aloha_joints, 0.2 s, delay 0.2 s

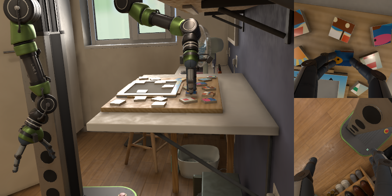R joints -8 -30 41 -25 -49 -19, -104 -267 676, -8 11 -99, 67 74 3, 126, tips 0 -75 146, 12 74 147, -12 74 147. L joints -32 28 45 42 -60 98, 517 -128 910, 0 1 -100, -12 -99 -1, 31, tips 0 25 145, 12 -24 147, -12 -24 147. Torso joints 845. Base. Camera 422 -1253 1166, -7 97 -25, 100 6 -5
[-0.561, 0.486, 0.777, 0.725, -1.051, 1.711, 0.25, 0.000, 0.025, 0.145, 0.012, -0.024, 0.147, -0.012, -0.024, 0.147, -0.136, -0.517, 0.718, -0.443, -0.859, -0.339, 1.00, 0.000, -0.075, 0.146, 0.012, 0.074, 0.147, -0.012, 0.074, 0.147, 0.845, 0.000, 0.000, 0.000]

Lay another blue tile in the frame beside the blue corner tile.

[-0.546, 0.286, 1.154, 0.664, -1.210, 1.814, 0.13, 0.000, 0.010, 0.140, 0.012, -0.012, 0.143, -0.012, -0.012, 0.143, -0.135, -0.517, 0.718, -0.444, -0.859, -0.339, 1.00, 0.000, -0.075, 0.146, 0.012, 0.074, 0.147, -0.012, 0.074, 0.147, 0.845, 0.000, 0.000, 0.000]
